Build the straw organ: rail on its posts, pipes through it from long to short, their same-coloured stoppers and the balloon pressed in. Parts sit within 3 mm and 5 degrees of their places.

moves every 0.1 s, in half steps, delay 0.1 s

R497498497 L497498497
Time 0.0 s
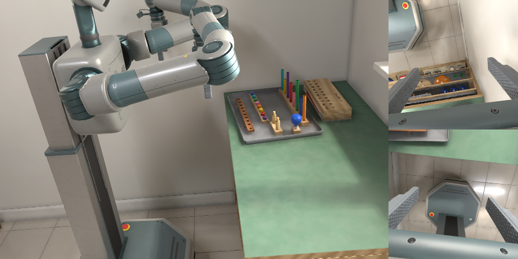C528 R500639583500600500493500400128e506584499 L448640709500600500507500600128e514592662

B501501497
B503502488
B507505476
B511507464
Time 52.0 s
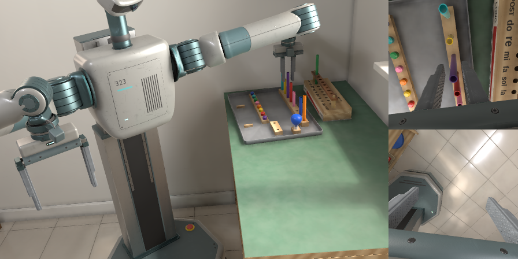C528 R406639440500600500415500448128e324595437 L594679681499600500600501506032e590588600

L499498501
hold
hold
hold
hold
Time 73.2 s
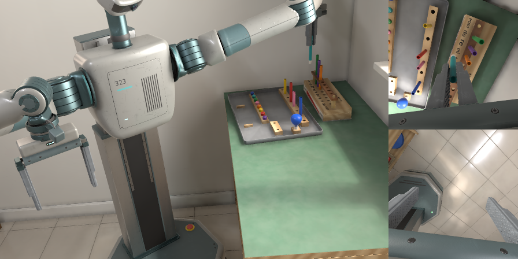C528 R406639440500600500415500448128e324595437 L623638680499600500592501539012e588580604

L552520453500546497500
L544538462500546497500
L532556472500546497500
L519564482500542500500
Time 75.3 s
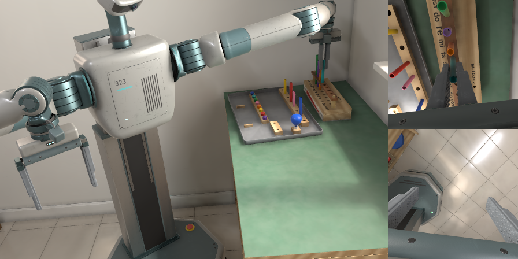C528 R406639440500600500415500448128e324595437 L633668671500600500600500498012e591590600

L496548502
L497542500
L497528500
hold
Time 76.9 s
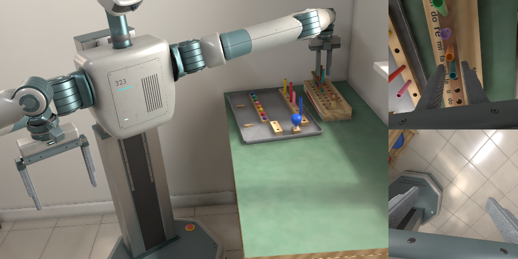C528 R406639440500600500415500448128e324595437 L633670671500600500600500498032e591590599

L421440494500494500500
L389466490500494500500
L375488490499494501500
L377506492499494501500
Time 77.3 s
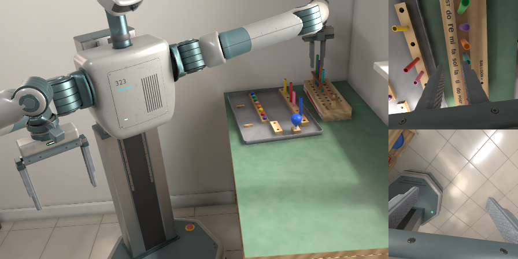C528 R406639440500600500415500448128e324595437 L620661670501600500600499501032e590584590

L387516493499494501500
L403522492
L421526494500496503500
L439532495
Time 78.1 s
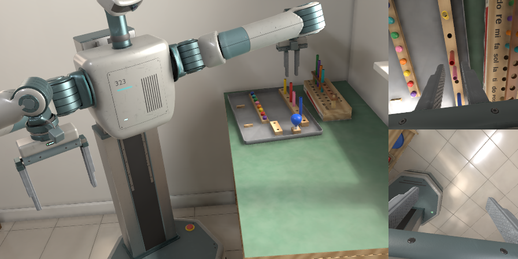C528 R405639440500600500415500448128e324595437 L595670668500600500600500506032e590585587

hold
hold
hold
hold
L499516501
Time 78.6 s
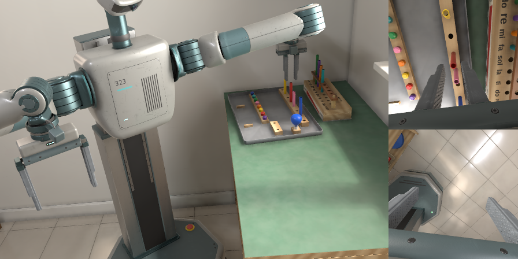C528 R405639440500600500415500448128e324595437 L595673668500600500600500506032e590585587

L500534500
L500552500
L499558501
L499558501
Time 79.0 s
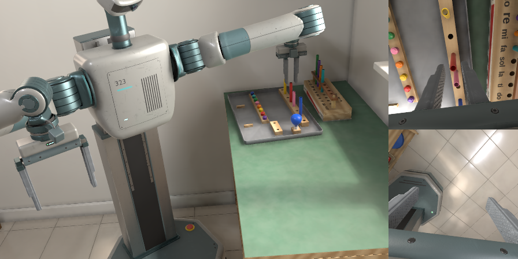C528 R405639440500600500415500448128e324595437 L595679668500600500600500506032e591588588

L499552501
L497534500
L497516500
hold
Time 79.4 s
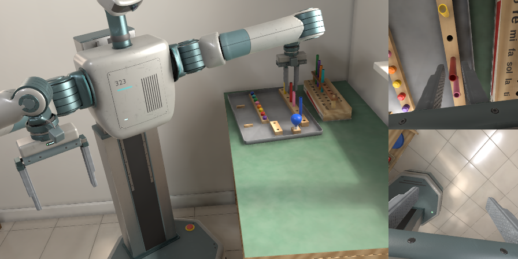C528 R406639440500600500415500448128e324595437 L595687668500600500600500506032e591590590

L497498500500500500468
L497498500
hold
hold
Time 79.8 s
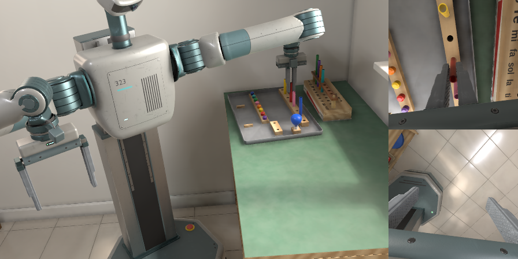C528 R405639440500600500415500448128e324595437 L595688668500600500600500506012e591590590

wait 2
L499480501
L500460500
L508432500500502500500
L518414498
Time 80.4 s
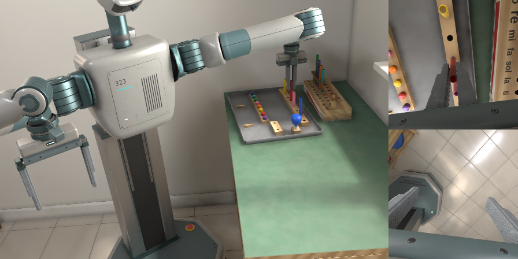C528 R406639440500600500415500448128e324595437 L596682668499600500600501506012e591588588

L544402494500504500500
L569400490500506500500
L592404487499506499500
L603412486499506499500
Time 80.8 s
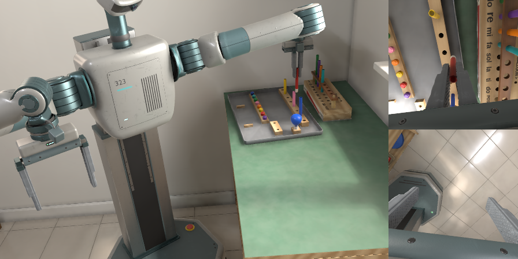C528 R405639440500600500415500448128e324595437 L606666667499600500600501503012e590584585

L607424485499506499500
L604434485
L592450487500504497500
L576464489500504497500
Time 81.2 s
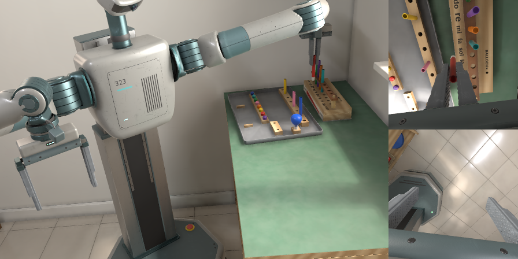C528 R406639440500600500415500448128e324595437 L624654664499600500600501500012e590582588

L556488492
L539506496
L521524498
L508532500
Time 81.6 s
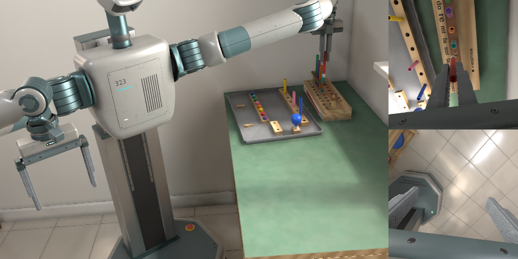C528 R406639440500600500415500448128e324595437 L633654663500600500600500499012e590583590

L500526500
L497512500500502500500
hold
hold
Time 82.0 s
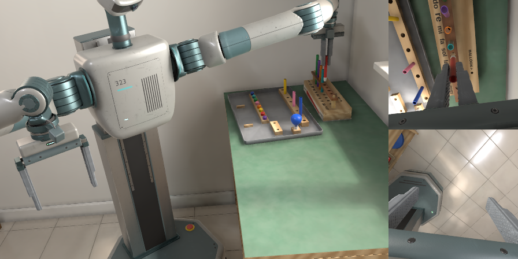C528 R406639440500600500415500448128e324595437 L633658663500600500600500498012e590584590

hold
L497510503
L497520503
L496528502
L497530500
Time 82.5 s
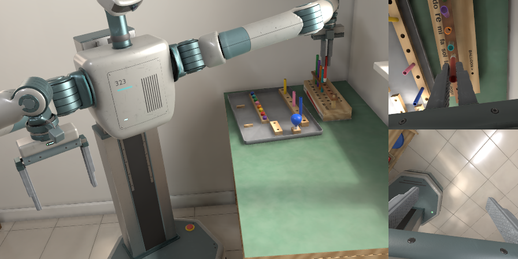C528 R405639440500600500415500448128e324595437 L633660663500600500600500498012e590586591

L497532500
L497538500
L497544500
L497550500
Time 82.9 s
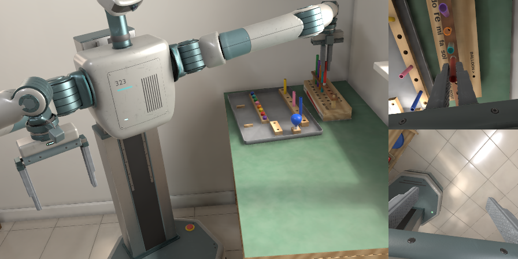C528 R406639440500600500415500448128e324595437 L633666663500600500600500498012e591588591

L499552501
L499552501e503530497
L499550501
L497544500
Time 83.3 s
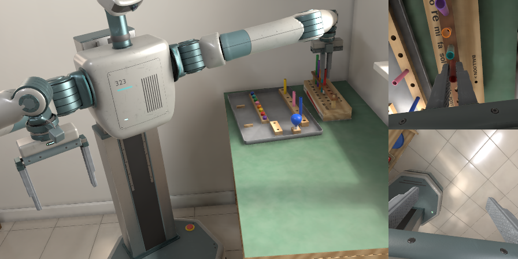C528 R406639440500600500415500448128e324595437 L633676663500600500600500498012e592593591

L497528500
L497512500
hold
hold
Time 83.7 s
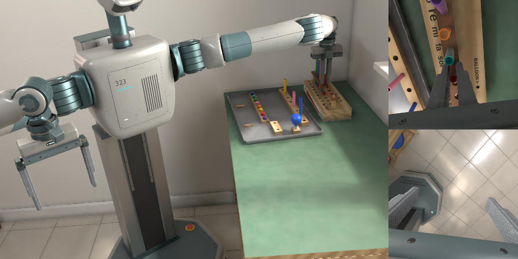C528 R405639440500600500415500448128e324595437 L633680663500600500600500498012e592595591

hold
L497500500500500500520
L497496500
L499480501
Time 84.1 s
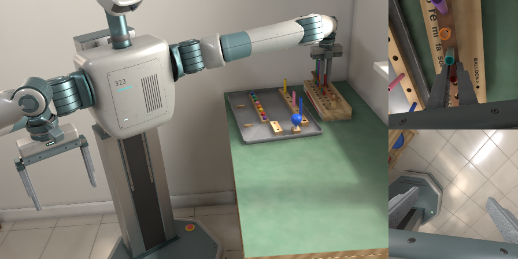C528 R405639440500600500415500448128e324595437 L633680663500600500600500498032e592595591

L499458501
L497432500
L491418495
L469418474500498500500
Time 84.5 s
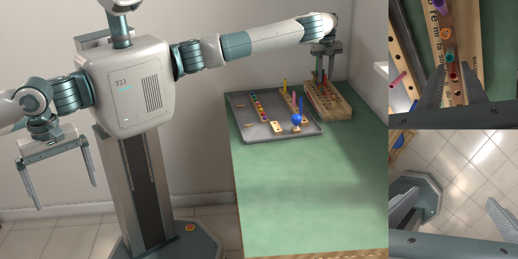C528 R406639440500600500415500448128e324595437 L633673663500600500600500498032e591591590

L442432451500496500500
L418454429500494500500
L405472417499494501500
L401488413499494501500
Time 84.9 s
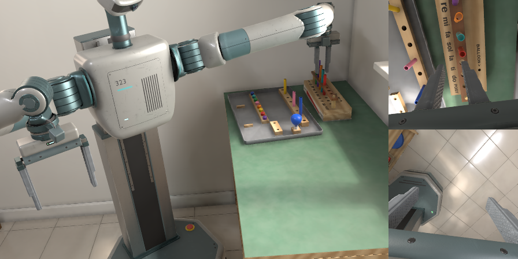C528 R405639440500600500415500448128e324595437 L624663654501600500600499500032e589583575

L399498414500494503500
L407506421
L417514431500496503500
L431522442
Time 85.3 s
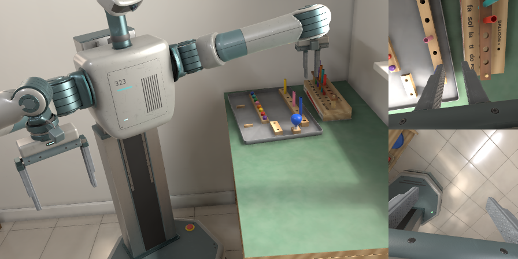C528 R405639440500600500415500448128e324595437 L608662640501600500600499503032e585580558

L443530453497496503500
L458540466
L471548478499496501500
L484550488
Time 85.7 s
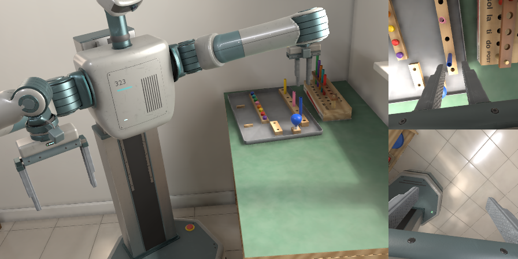C528 R405639440500600500415500448128e324595437 L599668632500600500600500505032e583582552

L493546496
L496530499
hold
hold
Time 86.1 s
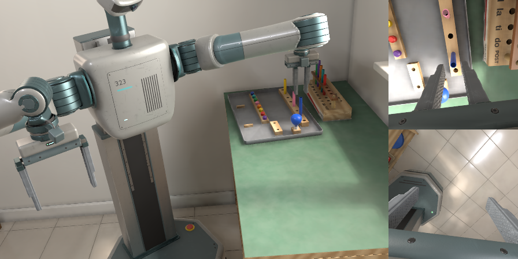C528 R405639440500600500415500448128e324595437 L597675631500600500600500506032e583585551

hold
L499512501
L499528501
L499544501
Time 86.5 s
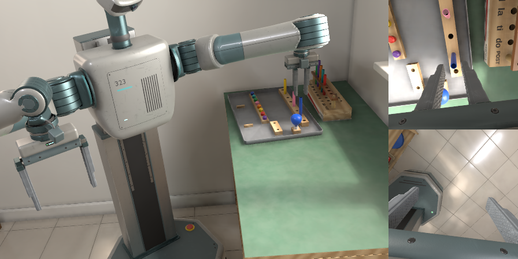C528 R405639440500600500415500448128e324595437 L597677631500600500600500506032e584586552

L499550501
L499550501
L499542501
L499526501
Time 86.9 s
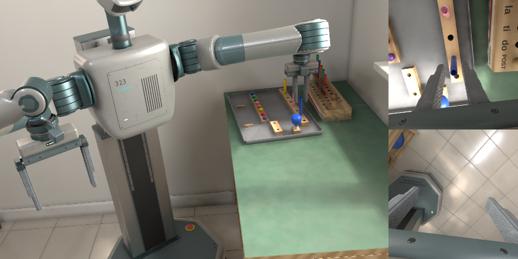C528 R405639440500600500415500448128e324595437 L597686631500600500600500506032e585591553

L499512501
hold
L500500500500500500468
hold
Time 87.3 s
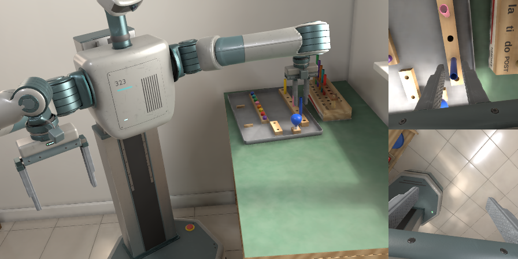C528 R405639440500600500415500448128e324595437 L597688631500600500600500506024e585591553

hold
L499498501
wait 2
L499482501
L499464501
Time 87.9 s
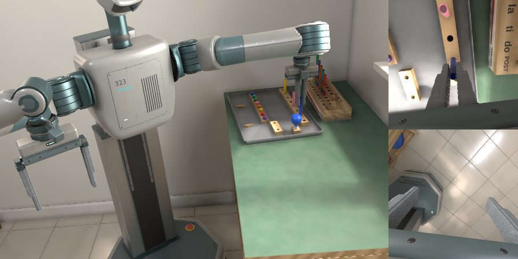C528 R405639440500600500415500448128e324595437 L597687631500600500600500506012e585591553

L503440506500502500500
L510424510
L531412523500504500500
L551408536500504500500
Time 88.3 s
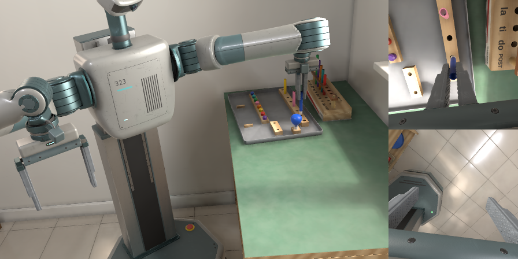C528 R405639440500600500415500448128e324595437 L599677632500600500600500505012e584586553

L570412548500504500500
L581420557500504500500
L589428560500506500500
L589434563
